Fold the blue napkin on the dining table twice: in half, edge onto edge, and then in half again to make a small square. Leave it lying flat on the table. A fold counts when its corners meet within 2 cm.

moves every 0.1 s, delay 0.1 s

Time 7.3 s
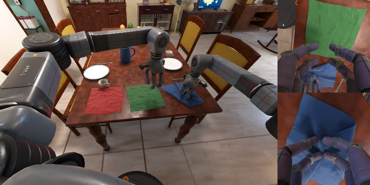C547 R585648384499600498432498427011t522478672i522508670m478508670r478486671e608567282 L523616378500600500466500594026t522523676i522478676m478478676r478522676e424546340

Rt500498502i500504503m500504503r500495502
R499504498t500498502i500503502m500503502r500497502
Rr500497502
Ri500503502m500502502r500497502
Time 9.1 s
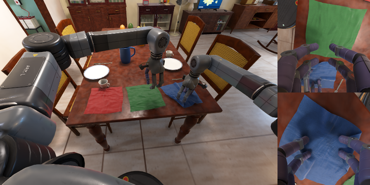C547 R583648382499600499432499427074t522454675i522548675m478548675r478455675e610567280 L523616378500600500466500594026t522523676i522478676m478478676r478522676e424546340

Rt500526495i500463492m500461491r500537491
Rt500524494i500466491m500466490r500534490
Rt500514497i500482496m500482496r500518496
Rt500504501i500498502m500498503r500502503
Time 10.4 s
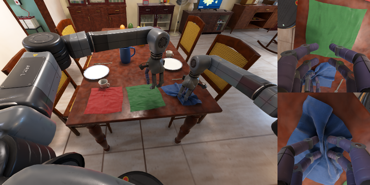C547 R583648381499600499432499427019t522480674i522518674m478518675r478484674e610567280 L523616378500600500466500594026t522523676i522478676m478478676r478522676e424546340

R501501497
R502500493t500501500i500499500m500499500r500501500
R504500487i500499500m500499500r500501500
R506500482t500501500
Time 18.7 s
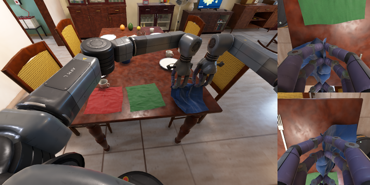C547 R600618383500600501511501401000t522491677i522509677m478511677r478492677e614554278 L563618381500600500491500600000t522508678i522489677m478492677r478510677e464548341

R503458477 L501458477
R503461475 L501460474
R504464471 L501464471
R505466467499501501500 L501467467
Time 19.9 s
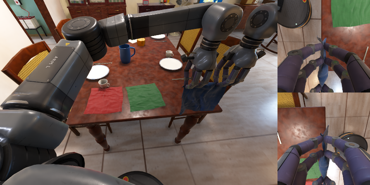C547 R603590351500600500509500400000t522491677i522509677m478511677r478492677e634546252 L564589348500600500491500600000t522508678i522489677m478492677r478510677e459536341

hold
hold
hold
hold
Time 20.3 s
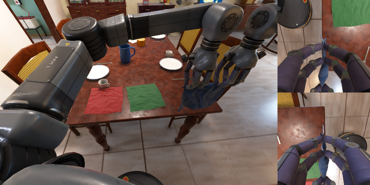C547 R603590351500600500509500400000t522491677i522509677m478511677r478492677e634546251 L564590348500600500492500600000t522508678i522489677m478492677r478510677e459536340

hold
hold
hold
hold
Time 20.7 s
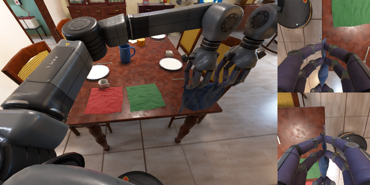C547 R603590351500600500509500400000t522491677i522509677m478511677r478492677e634546251 L564590348500600500492500600000t522508678i522489677m478492677r478510677e459536340

hold
hold
hold
hold
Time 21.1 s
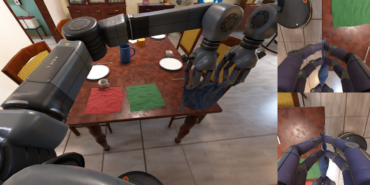C547 R603590351500600500509500400000t522491677i522509677m478511677r478492677e634546252 L564590348500600500492500600000t522508678i522489677m478492677r478510677e459536341

hold
hold
hold
hold
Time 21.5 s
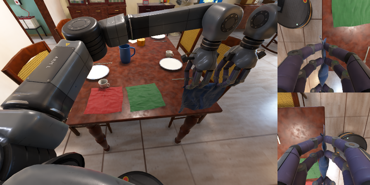C547 R603590351500600500509500400000t522491677i522509677m478511677r478492677e634546252 L564590348500600500492500600000t522508678i522489677m478492677r478510677e459536341

hold
hold
hold
hold
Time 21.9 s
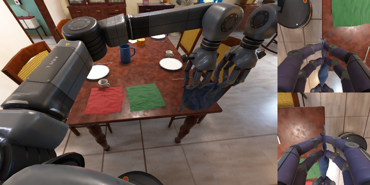C547 R603590351500600500509500400000t522491677i522509677m478511677r478492677e634546252 L564590348500600500492500600000t522508678i522489677m478492677r478510677e459536341

hold
hold
hold
hold
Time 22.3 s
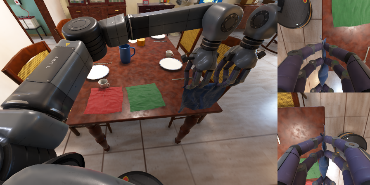C547 R603590351500600500509500400000t522491677i522509677m478511677r478492677e634546252 L564590348500600500492500600000t522508678i522489677m478492677r478510677e459536341

hold
hold
hold
hold
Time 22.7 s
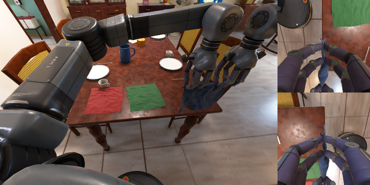C547 R603590351500600500509500400000t522491677i522509677m478511677r478492677e634546251 L564590348500600500492500600000t522508678i522489677m478492677r478510677e459536341

hold
hold
hold
hold
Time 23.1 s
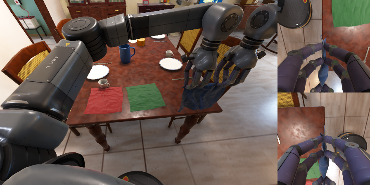C547 R603590351500600500509500400000t522491677i522509677m478511677r478492677e634546251 L564590348500600500492500600000t522508678i522489677m478492677r478510677e459536341

hold
hold
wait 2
R499505501 L499505501
R498512503 L498512503
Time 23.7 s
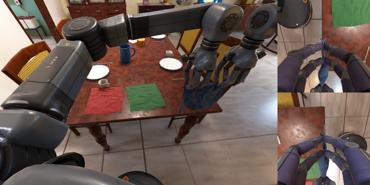C547 R603590351500600500509500400000t522491677i522509677m478511677r478492677e634546252 L564590348500600500492500600000t522508678i522489677m478492677r478510677e459536341

R498519508 L498519508
R498522513 L498522513
R498523519 L498523519
R497522524 L498523524e499506501
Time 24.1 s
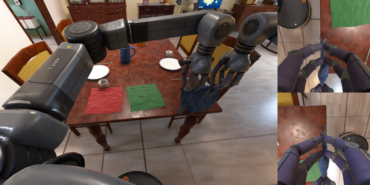C547 R602598355500600500509500400000t522491677i522509677m478511677r478492677e632549256 L564598352500600500492500600000t522508678i522489677m478492677r478510677e458540342

R497524529502501500500 L497524530
R497526534504500500500 L496526534
R497529536504500500500 L496529537
R496531538505500500500 L497531538
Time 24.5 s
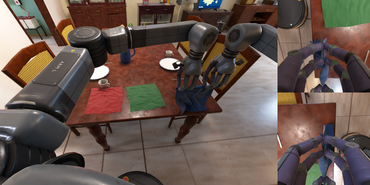C547 R601610368500600502509502400000t522491677i522509677m478511677r478492677e625553266 L563609366500600499492501600000t522508678i522489677m478492677r478510677e460545342

R496532538506500500500 L496533538
R496532538506500500500 L496533538
R497532537506500500500 L497532537
R497533536506500500500 L497533536
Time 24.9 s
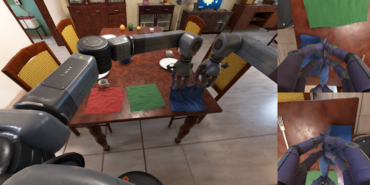C547 R600624385499600509509509401000t522491677i522509677m478511677r478492677e616559276 L561624382500600499492501600000t522508678i522489677m478492677r478510677e465552342

R497532534505500500500 L497533533
R497530531505500500500 L497531531
R497526526 L498526526
R498522520 L499522520
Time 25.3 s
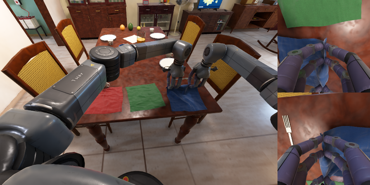C547 R599638399498599514509514401000t522491677i522509677m478511677r478492677e603564285 L560638396500600499492501600000t522508678i522489677m478492677r478510677e473560339

R499517514 L500517513
R500513508 L499514507
R500510504 L500509503
R500507501 L500507500
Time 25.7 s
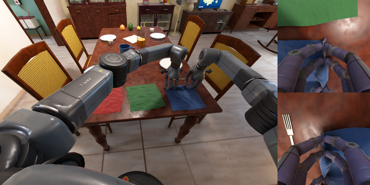C547 R598645404498599515508515401000t522491677i522509677m478511677r478492677e595567289 L559645402500600499492501600000t522508678i522489677m478492677r478510677e477563337

R500503500 L501503499501500500500
R500501500501500500500 L500501500
hold
hold
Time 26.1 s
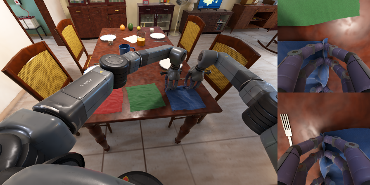C547 R598647405499599516509516402000t522491677i522509677m478511677r478492677e595568289 L559647402500600500492500600000t522508678i522489677m478492677r478510677e477564338

hold
Ri500493497
R500499501t500502498i500498498m500497498r500502498 L500499501t500499498i500503498m500503498r500496498
R500499502t500493499i500507499m500506499r500493499 L500499502t500508499i500495499m500493499r500505499
R499499503t500487499i500512499m500511499r500486499 L500499503t500514499i500489499m500487499r500512499
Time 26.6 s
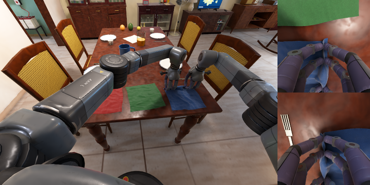C547 R598646405499599516509516402001t522490676i522510676m478511676r478491676e594567290 L559646402500600500492500600001t522509677i522489676m478491677r478510677e477564338

R500498503t500487500i500513500m500513500r500485500 L500498503t500514499i500487500m500486499r500513499
R499496503m500509500r500490500 L500496503i500491500m500490500
R500495502m500504500 L499494502r500504500
R500494501 L499494501
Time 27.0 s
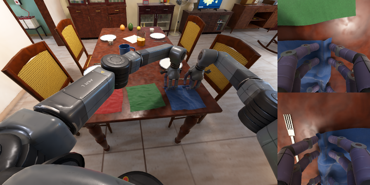C547 R598645406498599516509516402026t522477676i522522676m478523676r478478676e592567291 L559645404500600500492500600026t522523676i522478676m478478676r478522676e478563337

R500496501 L499496501
hold
R500500500
hold
R500498499 L500498499
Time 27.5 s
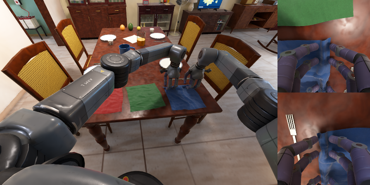C547 R598644407499599516509516402026t522477676i522523676m478523676r478477676e591566291 L559644404500600500492500600026t522523676i522477676m478477676r478523676e478563337

R500491499 L500491499
R500482497 L501482498
R500472492498500500500 L502472492
R501467485495500500500 L502466484
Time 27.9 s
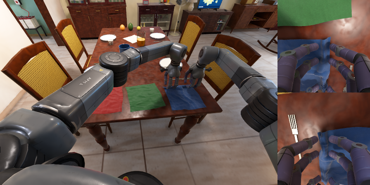C547 R598639406499599516509516402026t522477676i522523676m478523676r478477676e596563289 L560639403500600500492500600026t522523676i522477676m478477676r478523676e476559338

R501468474494500500500 L503468473
R500474465495500499500 L505474466
R501484463495500499500 L506483463
R501491466494500500500 L506491465
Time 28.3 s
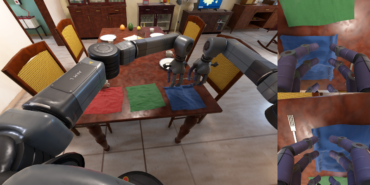C547 R598626394500600509509509401027t522477676i522523676m478523676r478477676e610558281 L561626391500600501492499600026t522523676i522477676m478477676r478523676e467553341

R500497473493500501500 L504496474
R500499482494500500500 L503499482
R500501491496500500500 L502500491
L501500497
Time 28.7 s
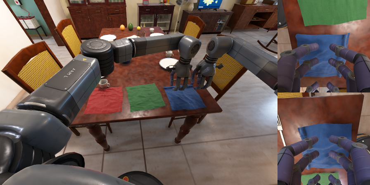C547 R598625383501600501509501400027t522477676i522523676m478523676r478477676e614558278 L563625380500600501492499600027t522523676i522477676m478477676r478523676e464552342

hold
hold
R502517502 L501518501500499500500
R506536504500499500500 L503536502
